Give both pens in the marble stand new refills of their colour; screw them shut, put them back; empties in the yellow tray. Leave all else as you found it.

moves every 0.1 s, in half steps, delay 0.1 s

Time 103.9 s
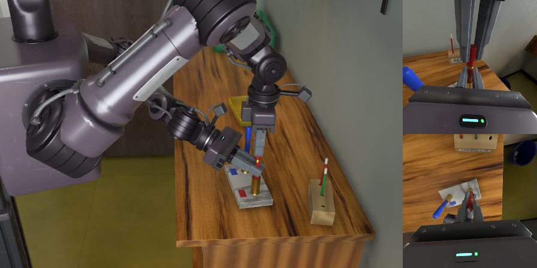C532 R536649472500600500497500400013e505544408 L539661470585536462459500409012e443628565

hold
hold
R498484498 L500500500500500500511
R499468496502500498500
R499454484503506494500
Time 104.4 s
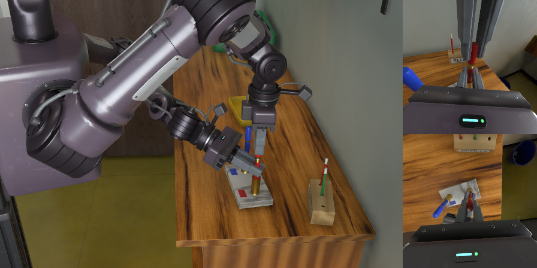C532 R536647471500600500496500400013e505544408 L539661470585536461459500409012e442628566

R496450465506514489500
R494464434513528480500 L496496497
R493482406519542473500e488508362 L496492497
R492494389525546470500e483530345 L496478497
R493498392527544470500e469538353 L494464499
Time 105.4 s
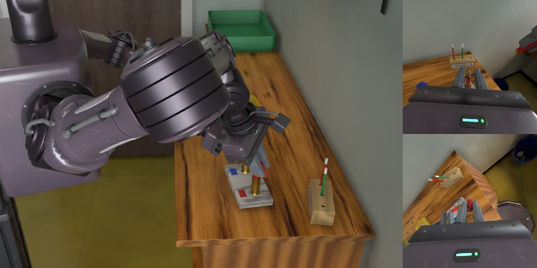C532 R534638439537591518456534417013e494551358 L538651471585536462459500409020e442624568

L498498498500500500487
R496498499
L498500500
hold
L498500502500500500497
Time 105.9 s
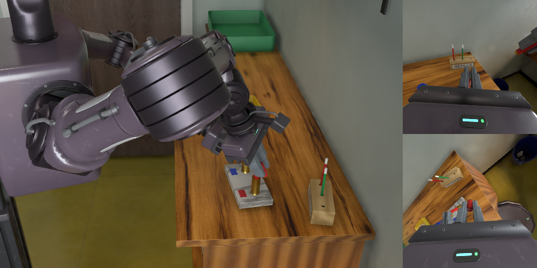C532 R534638439537591518456534417013e494551358 L538650470585536462459500409005e443624568

hold
L498500500
L498500500500500500508
hold
hold
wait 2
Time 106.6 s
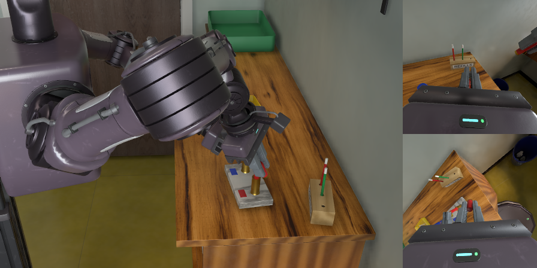C532 R534638439537591518456534417013e494551358 L538650470585536462459500409004e443624568

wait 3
R498498502
hold
R498498502
hold
hold
L498484500
L498464500
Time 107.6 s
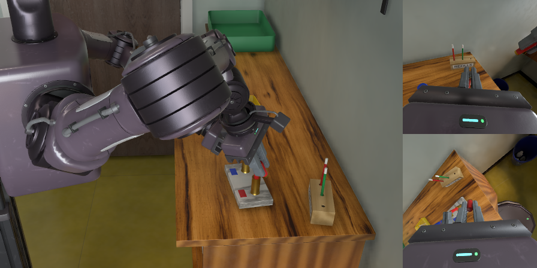C532 R534638439537591518456534417013e495551358 L538650470585536462459500409005e443624568

L498436500
L498414500e519464505
L497404504502500500500e526456504
L498406510506502501500e528450501
L502424535517504505500e521440506
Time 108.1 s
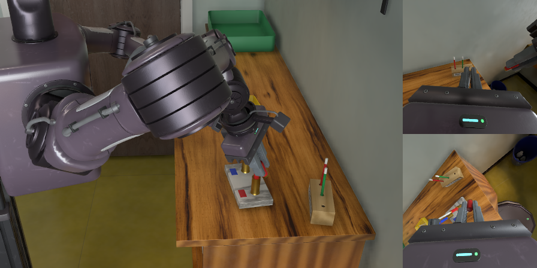C532 R534638439537591518456534417013e495551358 L538633471585536462459500409005e446617569

L502446565531504509500e508432511
L502470598544508515500e494430513
L505486620556512519500e485430518
L503492628557516521500
L503494628557518523500
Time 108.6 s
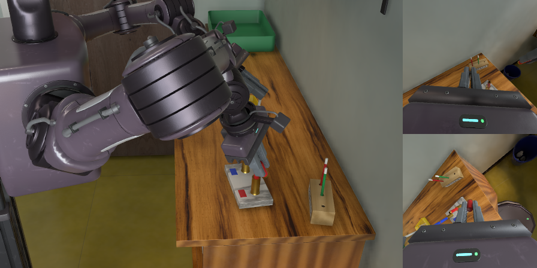C532 R534638440537591518456534417013e495551358 L540619495576559473449529419005e445596573

L502506624554520527500e496440499
L501522616552524529500e495424495
L501546608550526528500e498426489
L500568601548528530500e509440483
L498582597545530534500e522448475
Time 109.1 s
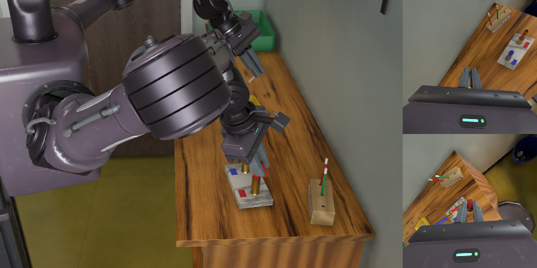C532 R534638439537591518456534417013e494551358 L541626527554584494424545452005e444578572

L499586595543532535500e534446465
L499586595539532537500e545460459
L496586597536532538500e558488457
L495584592534534540500
L496582588530534541500
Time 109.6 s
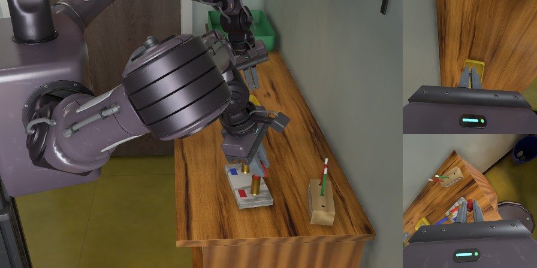C532 R534638439537591518456534417013e494551358 L541650554523596516403524494005e457571561

L495572570523528534500
L496556550514520525500
L496536526508510513500
L495518507
L496506499
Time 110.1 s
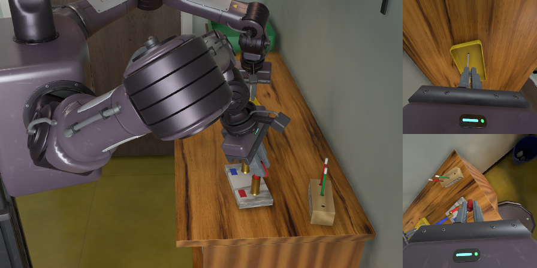C532 R534638440537591518456534417013e494551358 L541665568504596528401500514005e467576553

hold
hold
hold
L496510499
L496522499
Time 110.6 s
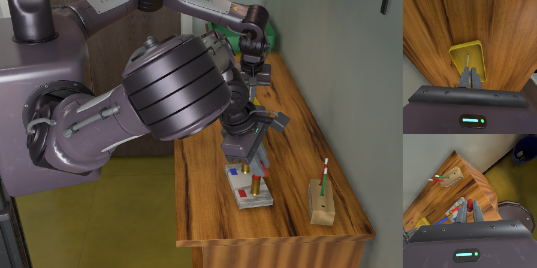C532 R534638440537591518456534417013e494551358 L541666568504596528401500514005e467577553

L496536501
L496546501
L496546501
L498536502
L496522499
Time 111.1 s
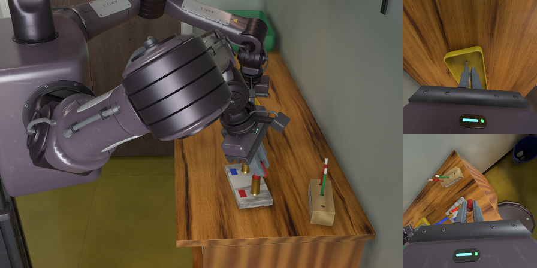C532 R534638440537591518456534417013e494551358 L540677569504596528401500514005e469584553

L496510499500500500511
hold
L498500500
hold
hold
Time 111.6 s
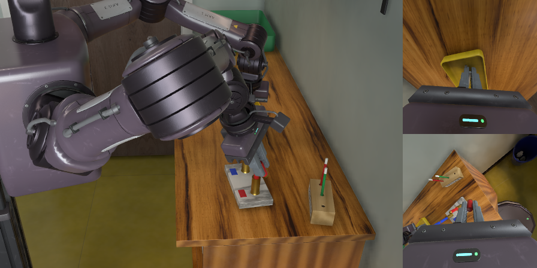C532 R534638439537591518456534417013e494551358 L540680569504596528401500514011e469584553

hold
hold
hold
hold
hold
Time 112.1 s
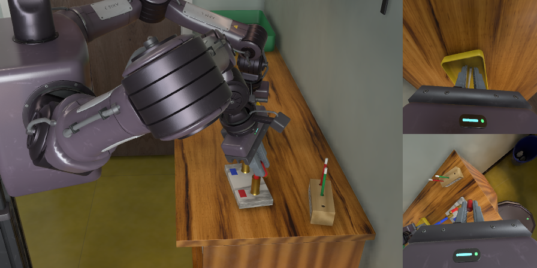C532 R534638440537591518456534417013e494551358 L540680569504596528401500514016e469584553

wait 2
L496484499
L496470499
L499450494500498498500e497472495
L503434484499494496503e495466495
L510434463494484489500e497470495
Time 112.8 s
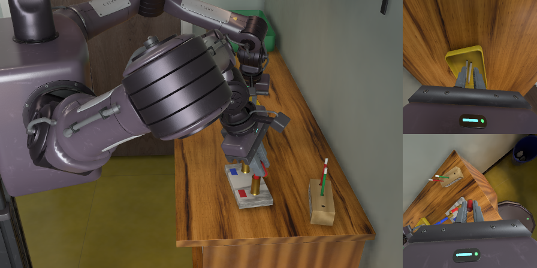C532 R534638440537591518456534417013e494551358 L541672568505596528401501513016e468581554

L518446436490474484500
L527460409485462477500
L534470388482454473500e508492485
L535474382478450472500e513492480
L538474380476450472500e515500480
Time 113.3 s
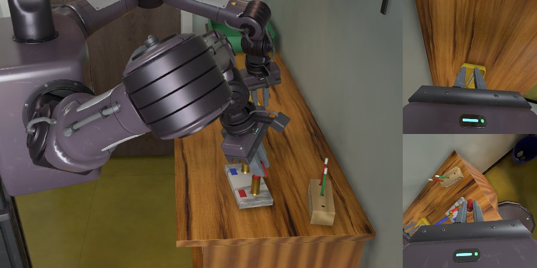C532 R534638440537591518456534417013e494551358 L548660545516597519404520479019e467575552

L538476380474450473500e520510479
L538476380472450475500e522514475
L537474382469450477500e525516472
L537474382467450478500e526516468
L535474382467452478500
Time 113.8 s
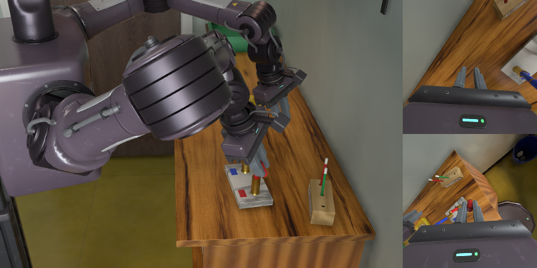C532 R534638439537591518456534417013e494551358 L559653512533594506432528432019e472576546

L535474382465452480500
L535474384462454484500
L534478390464458486500
L529484411469466489500
L522492437477474490500
